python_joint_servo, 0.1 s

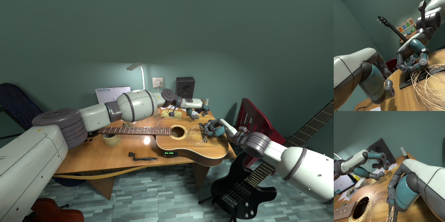R joints 29 65 -23 117 39 -17 95, 668 -266 108, 31 83 -45, 93 -37 -3, 0, tips 22 51 132, 28 63 135, 9 56 79. L joints 101 15 -90 74 -45 33 112, 749 -269 131, 0 -50 -86, 1 86 -50, 5, tips 24 -40 133, 27 -76 135, 8 -54 93. Torso joints 424. Base. Head -6 40. Camera 224 -8 636, 76 -8 -64, -10 -99 0
right.servo_j([0.513, 1.141, -0.410, 2.048, 0.675, -0.295, 1.663])
right.gripper.move(0.000)
right.move_thumb(0.022, 0.051, 0.132)
right.move_index(0.028, 0.063, 0.135)
right.move_middle(0.009, 0.056, 0.079)
left.servo_j([1.767, 0.264, -1.563, 1.296, -0.786, 0.568, 1.951])
left.gripper.move(0.005)
left.move_thumb(0.024, -0.040, 0.133)
left.move_index(0.027, -0.076, 0.135)
left.move_middle(0.008, -0.054, 0.093)
torso.move(0.424)
base.move(0.000, 0.000, 0.000)
head.move(-0.100, 0.700)

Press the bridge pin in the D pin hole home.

right.servo_j([0.515, 1.124, -0.418, 2.035, 0.665, -0.288, 1.654])
right.move_thumb(0.027, 0.069, 0.122)
right.move_index(0.032, 0.046, 0.124)
left.servo_j([1.766, 0.262, -1.561, 1.289, -0.784, 0.572, 1.949])
left.gripper.move(0.004)
left.move_thumb(0.024, -0.041, 0.133)
head.move(-0.101, 0.700)
